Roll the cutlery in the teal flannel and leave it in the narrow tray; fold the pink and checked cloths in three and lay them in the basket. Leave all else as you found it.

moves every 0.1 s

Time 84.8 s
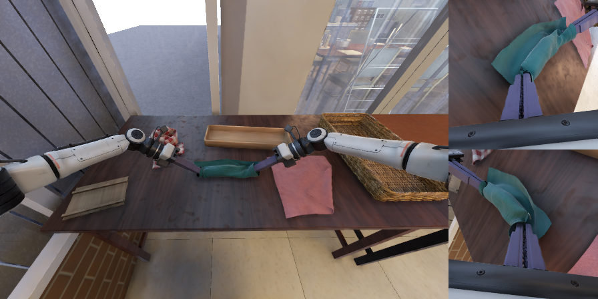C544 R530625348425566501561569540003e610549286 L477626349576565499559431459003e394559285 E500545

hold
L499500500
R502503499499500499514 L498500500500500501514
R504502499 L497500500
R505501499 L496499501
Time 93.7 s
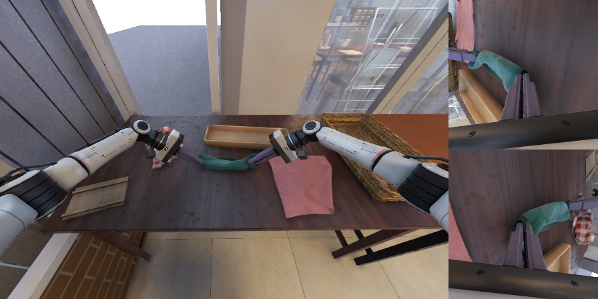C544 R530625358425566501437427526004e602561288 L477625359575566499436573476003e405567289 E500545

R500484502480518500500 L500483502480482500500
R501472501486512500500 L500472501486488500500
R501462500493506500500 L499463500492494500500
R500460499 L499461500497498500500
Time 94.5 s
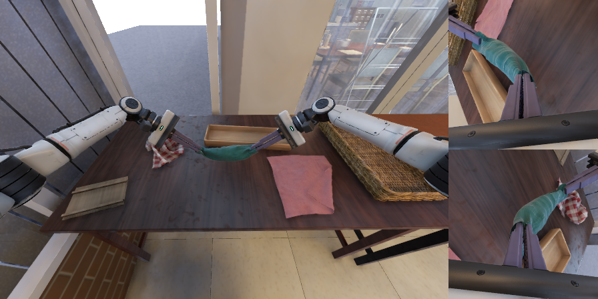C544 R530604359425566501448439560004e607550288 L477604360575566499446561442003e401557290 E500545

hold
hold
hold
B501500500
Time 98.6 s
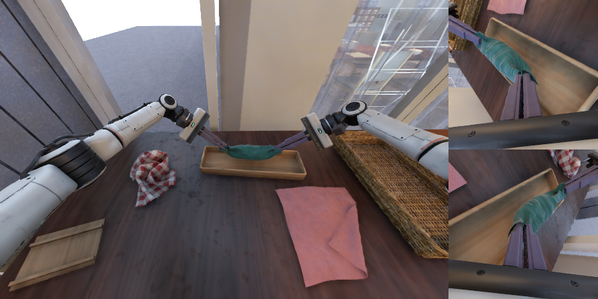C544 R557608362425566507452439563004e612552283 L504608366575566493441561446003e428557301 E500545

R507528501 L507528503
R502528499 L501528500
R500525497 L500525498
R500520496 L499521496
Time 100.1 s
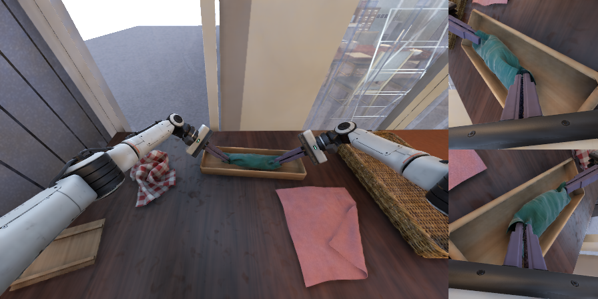C544 R559625360425566507452439563004e610559283 L505625365575566493441561447003e433564299 E500545

R502499500 L498499500
R502499500 L498499500
R503498500 L497498501
R505496500 L495496501
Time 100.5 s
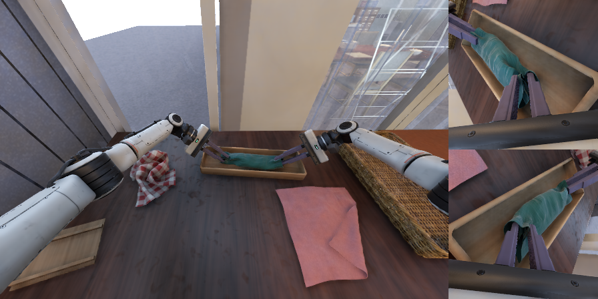C544 R560624360425566507452439564018e610559282 L504624365575566493441561447017e433564299 E500545

R507493499 L493493501
R510488498 L490488501e488493501
R513484498 L487484500e483491501
R514479494 L485479496
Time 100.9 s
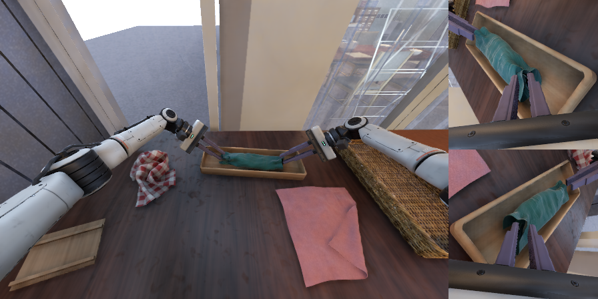C544 R565618359425566507452439564018e613556281 L499618365575566493441561447017e427562299 E500545

R513475488 L484475490
R511470480 L485470482
R507467474501500501506e528483473 L485467474500501500505
R501469473502499501500e525483472 L481470469501503503500
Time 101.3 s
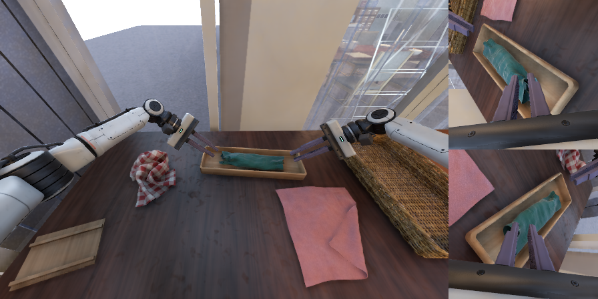C544 R569605350425566508452438563018e623550272 L492606356574567493440561447017e410559295 E500545

R496474476503497501511 L475475468502505506510
R490482485506496501500 L466483470503507510500
R486487493508495501505 L458489473504509513504
R483490497509494501500 L453493474505510515500e475479487
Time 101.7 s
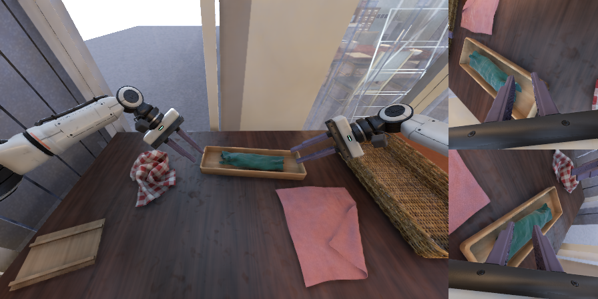C544 R565598344424565510450433555034e629547264 L479599345563577491428554456031e395552288 E500545

R482491499510494501505 L451496474505511516504e476479485
R482492499510494501500 L451496475505511517500
R483493499510494501505 L451496475505511517504
R482493500511494502500 L451496475506512517500
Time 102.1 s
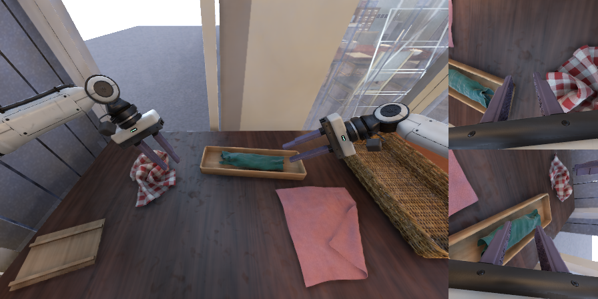C544 R556594343423562513446425537044e629547263 L455597333539592491410535474039e385545280 E500545

R482492500511495502505 L451496475506512517504
R482491499510495501500 L451495475505511517500
R482492499510494501500 L452495475505510517500
R483493500509494501500 L455496477505510516500
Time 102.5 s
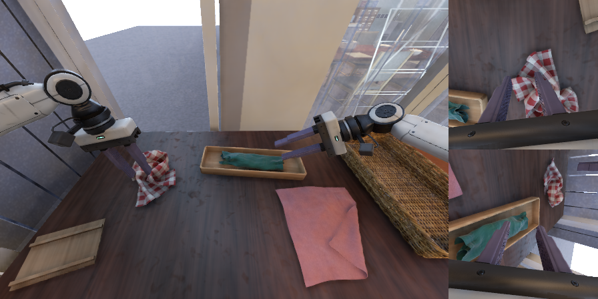C544 R548591343420558515445419520049e629548263 L434595322514599496401513492043e377540270 E500545

R486494500508496501500 L460497480504509514500e486491478
R489495500506497500500 L471498485503506510500
R494497500504498500500 L482498491502504506500
R497498500 L492499496500502503500
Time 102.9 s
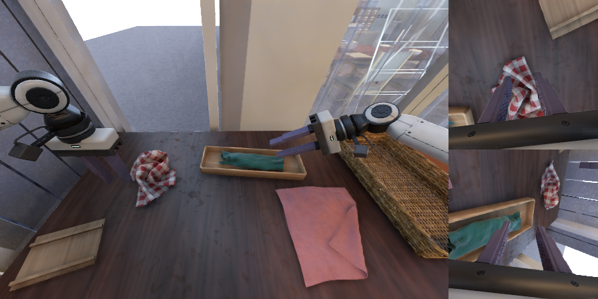C544 R544589343419557517444418512049e629548263 L423594317500600501400500500043e372537262 E500545

hold
hold
L500500500
L500501500
L500503500500496500500
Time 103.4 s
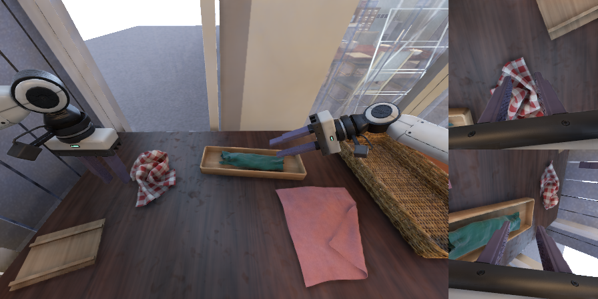C544 R544589343419557517445418512049e629548263 L423594316500600500400500500043e372537262 E500545

L501507500500491500500
L501512500500484500500
L501517499500478500500
L502522499500472500500
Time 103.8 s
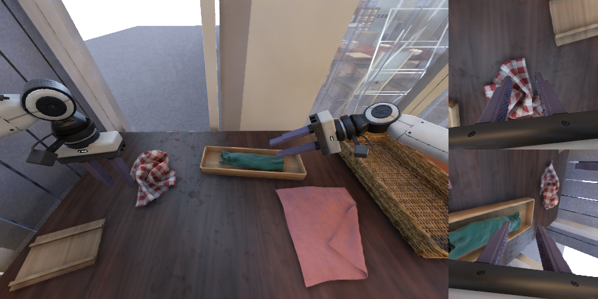C544 R544589343419557517445418512049e629548263 L423599316500600500402500478043e372539262 E500545

L502524499500469500497
L502525499500468500500
L502525499501468500500
L502526499501471500500
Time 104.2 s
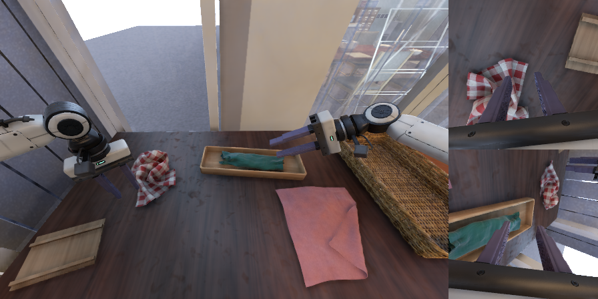C544 R544589343419557517445418512049e629548263 L424610316500600500423500436043e372542262 E500545

L501527499500476500500e502505502
L501529500500483500500
L501529500500489500500
L500527499500495500500
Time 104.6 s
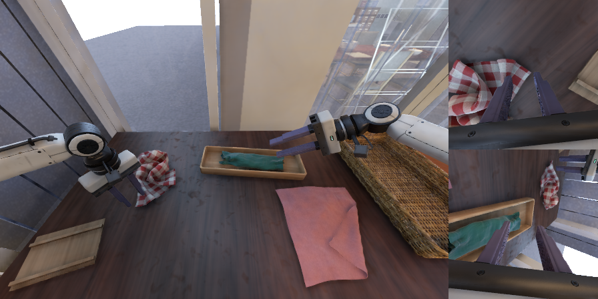C544 R544589343419557517445418512049e629548263 L425621316500600500443500418040e372546262 E500545

L499523500
L500518500
L500514500
L500509500
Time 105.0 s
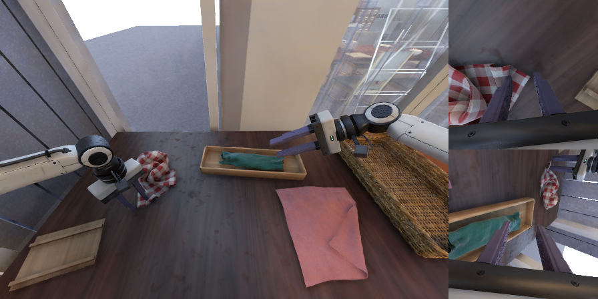C544 R544589343419557517445418512049e629548263 L425631316500600500445500417040e373548263 E500545

L500505500500500500490
L501504501
L502504503500500501480
L503504505
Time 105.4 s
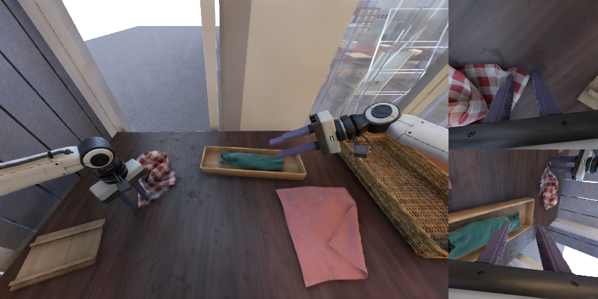C544 R544589343419557517445418512049e629548263 L425631317500600501445501417023e373549264 E500545

L502504503499500501490
L502504504499500500491
L502504504499500500494
L502504504499500500495
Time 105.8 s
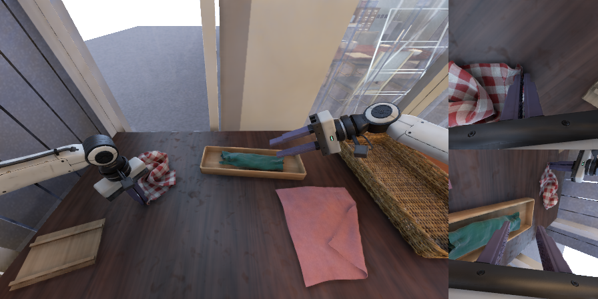C544 R544589343419557517445418512049e629548263 L426631319501600501445501416004e375549265 E500545

L502504503
L501504502500500501500
hold
hold
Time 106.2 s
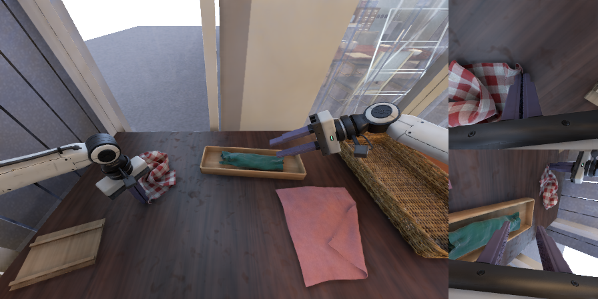C544 R544589343419557517445418512049e629548263 L427631320500600500445500416003e375550267 E500545

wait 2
L500499500
L500492500
R499499500 L501479501500499499500
R499496499500499501500 L504467501500498498500
